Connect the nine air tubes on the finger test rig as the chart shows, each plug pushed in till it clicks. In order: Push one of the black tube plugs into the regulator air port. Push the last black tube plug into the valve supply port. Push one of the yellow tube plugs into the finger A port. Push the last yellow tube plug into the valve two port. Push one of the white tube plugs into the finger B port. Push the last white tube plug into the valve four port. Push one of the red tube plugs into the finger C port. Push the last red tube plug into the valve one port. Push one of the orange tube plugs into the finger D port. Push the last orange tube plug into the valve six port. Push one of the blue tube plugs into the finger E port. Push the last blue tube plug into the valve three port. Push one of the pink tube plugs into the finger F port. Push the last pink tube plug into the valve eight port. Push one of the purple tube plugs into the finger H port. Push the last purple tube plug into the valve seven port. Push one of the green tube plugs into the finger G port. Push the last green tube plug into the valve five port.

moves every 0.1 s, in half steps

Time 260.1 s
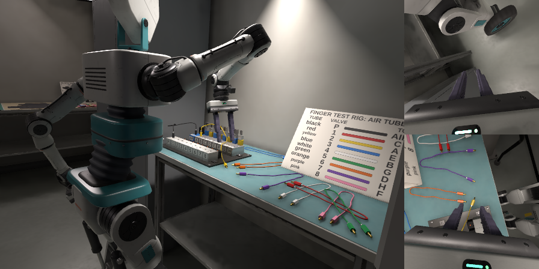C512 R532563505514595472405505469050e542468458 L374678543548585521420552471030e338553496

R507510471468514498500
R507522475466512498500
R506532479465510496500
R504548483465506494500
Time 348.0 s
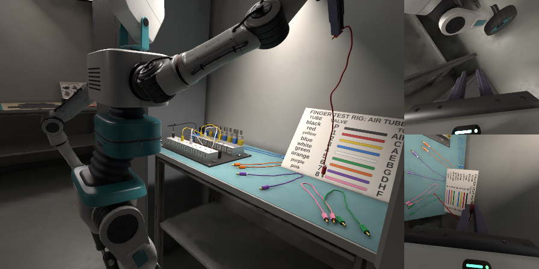C512 R606458453545577546559436549012e538468400 L387678551551585513416552484030e343553509

hold
hold
hold
hold
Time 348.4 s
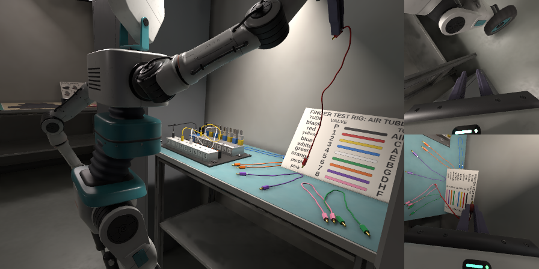C512 R606458453545577546559436549012e538468400 L387678551551585513416552484030e343553509

hold
hold
hold
hold
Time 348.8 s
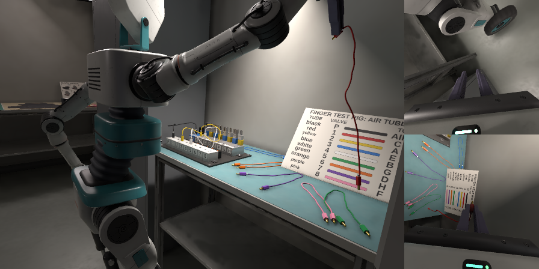C512 R606458453545577546559436549012e538468400 L387678551551585513416552484030e343553509

hold
hold
hold
hold
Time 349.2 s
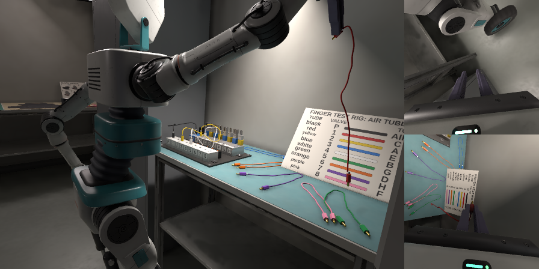C512 R606458453545577546559436549012e538468400 L387678551551585513416552484030e343553509

hold
hold
hold
hold
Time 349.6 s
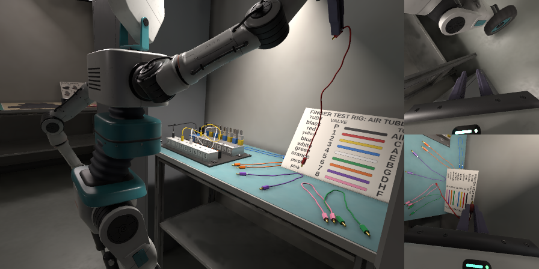C512 R606458453545577546559436549012e538468400 L387678551551585513416552484030e343553509

hold
hold
hold
hold
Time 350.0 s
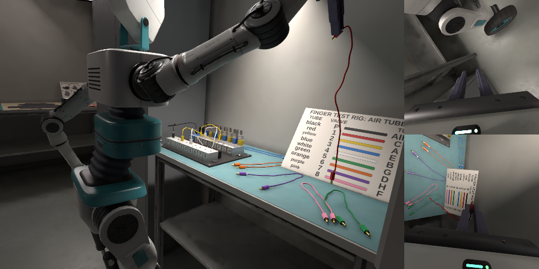C512 R606458453545577546559436549012e538468400 L387678551551585513416552484030e343553509

hold
hold
hold
hold
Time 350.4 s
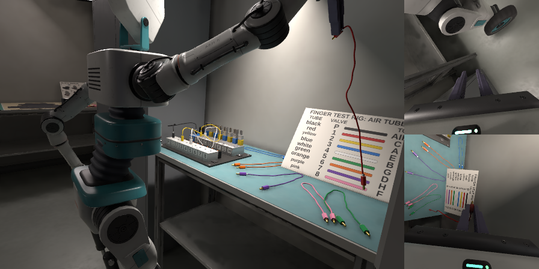C512 R606458453545577546559436549012e538468400 L387678551551585513416552484030e343553509

hold
hold
hold
hold
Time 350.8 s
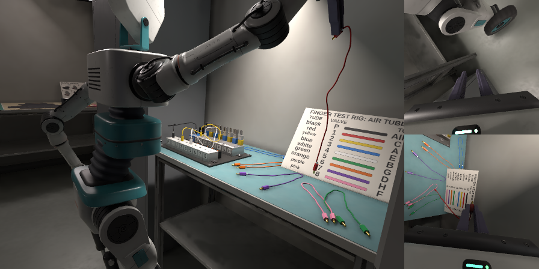C512 R606458453545577546559436549012e538468400 L387678551551585513416552484030e343553509

hold
hold
hold
hold
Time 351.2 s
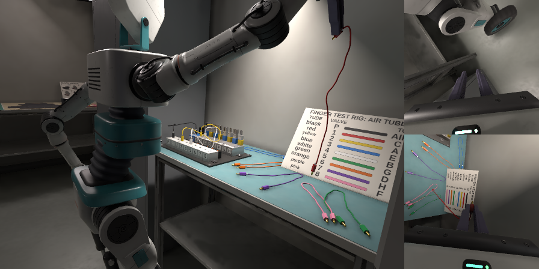C512 R606458453545577546559436549012e538468400 L387678551551585513416552484030e343553509

hold
hold
hold
hold
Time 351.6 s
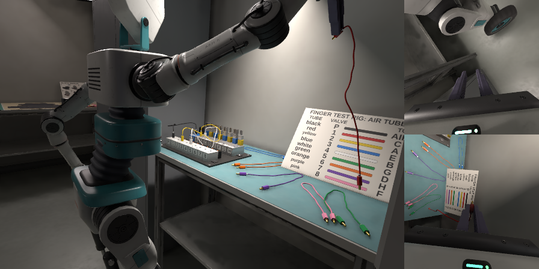C512 R606458453545577546559436549012e538468400 L387678551551585513416552484030e343553509

hold
hold
hold
hold
